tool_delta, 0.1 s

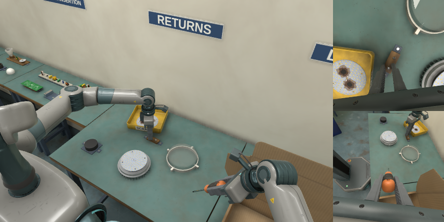R 151 696 461, -39 82 42, 74 0 68, 32. L -98 944 945, 0 100 0, 4 0 -100, 19. Base. Camera 968, -1 63 78, 100 1 0

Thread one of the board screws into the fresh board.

R500500500500500500468 L500500500500500500481 B500500500
